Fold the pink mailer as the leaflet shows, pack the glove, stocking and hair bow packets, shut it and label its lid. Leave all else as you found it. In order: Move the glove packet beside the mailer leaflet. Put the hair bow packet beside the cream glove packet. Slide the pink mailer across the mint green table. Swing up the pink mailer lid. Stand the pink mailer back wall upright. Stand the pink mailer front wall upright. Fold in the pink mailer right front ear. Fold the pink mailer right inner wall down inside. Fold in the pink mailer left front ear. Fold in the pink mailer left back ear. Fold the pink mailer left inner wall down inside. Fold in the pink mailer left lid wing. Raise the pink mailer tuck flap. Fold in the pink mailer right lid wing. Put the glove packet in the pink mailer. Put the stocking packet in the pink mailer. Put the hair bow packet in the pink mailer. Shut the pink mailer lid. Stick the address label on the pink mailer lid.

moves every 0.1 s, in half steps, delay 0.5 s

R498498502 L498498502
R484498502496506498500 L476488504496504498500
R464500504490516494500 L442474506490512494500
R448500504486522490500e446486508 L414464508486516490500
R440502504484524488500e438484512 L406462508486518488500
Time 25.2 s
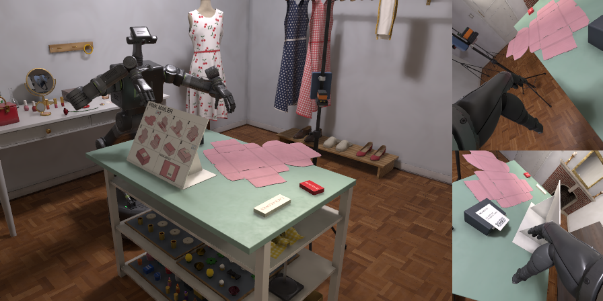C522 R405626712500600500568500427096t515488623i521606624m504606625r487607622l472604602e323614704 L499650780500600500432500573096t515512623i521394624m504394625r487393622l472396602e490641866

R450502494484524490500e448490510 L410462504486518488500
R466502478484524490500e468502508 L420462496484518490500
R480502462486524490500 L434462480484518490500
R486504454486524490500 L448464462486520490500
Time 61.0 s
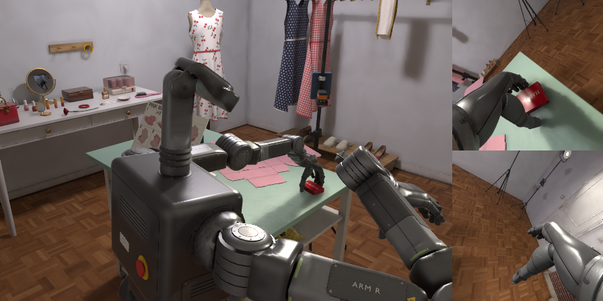C522 R604618428525597507593474525096t515488623i521606624m504606625r487607622l472604602e585606346 L589674584500600500414500449081t515501624i521405626m504406625r488405622l473406608e508613524

Lt500490500i500511500m500510500r500511500l500504500
Lt499499500i500500499m501500500r499500500l501500500
Lt499492499i500500499m501499499r500501500
Lt500486498i500502499m500500499l500498500e496514502
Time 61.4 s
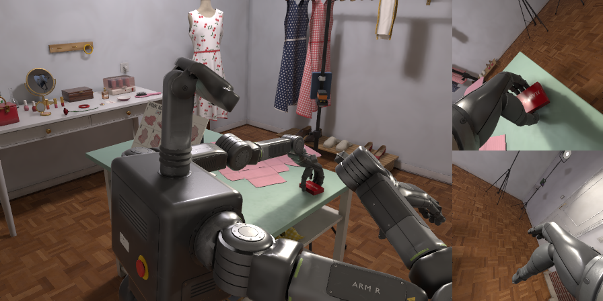C522 R604618428525597507593474525096t515488623i521606624m504606625r487607622l472604602e585606346 L589674584500600500414500449059t515490624i521416626m504417625r488416622l473420610e508613524

L494488500i500504500m500502499r500502499e484552504
L490476496t500486498i500508500m500506499l500501500
L486470492l500502500
L486466492i500508499r501502500
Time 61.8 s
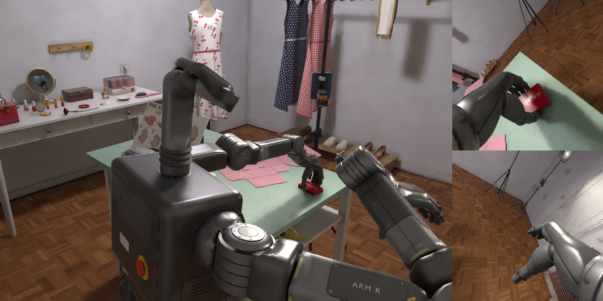C522 R604618428525597507593474525096t515488623i521606624m504606625r487607622l472604602e585606346 L589674584500600500414500449052t516489625i521421625m504422626r487423622l473424609e508613524

L482466492t499487498
L466466490l500501500
L442468486500498500500
L416476478498496500500
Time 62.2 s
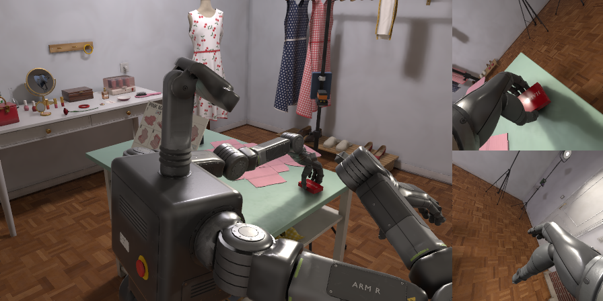C522 R604618428525597507593474525096t515488623i521606624m504606625r487607622l472604602e585607346 L588672584500600500414500449050t516486624i521420626m504421625r487422621l473424609e505621525

L396484474
L390490474498496500500
L392494474
L394496474500496500500
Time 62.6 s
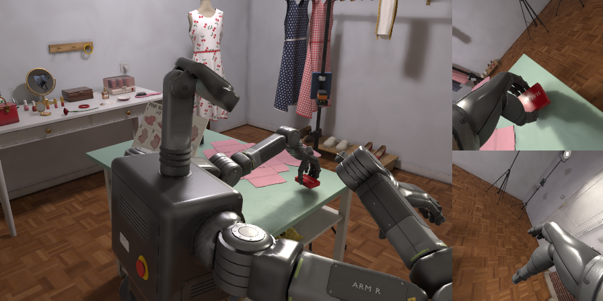C522 R604618427525597507593474525096t515488623i521606624m504606625r487607622l472604602e585606346 L583665582500600501414500449050t515486624i521421625m504422625r488422622l473425609e501630526

L396496474
L394496474498496500500
L394496476
L394496476498496502500
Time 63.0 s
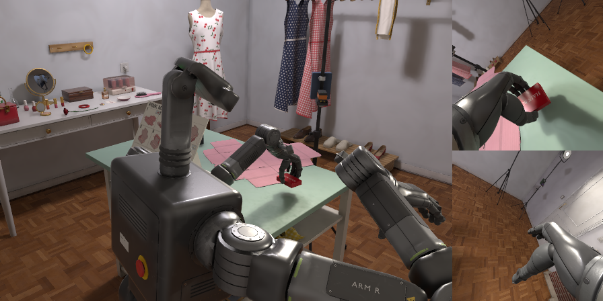C522 R604618428525597507593474525096t515488623i521606624m504606625r487607622l472604602e585606346 L562662577500600500416500446050t515486624i521421625m504422625r488422622l473425609e485648527

L396496474
L396496474498496500500
L394496476
L394496476500496500500
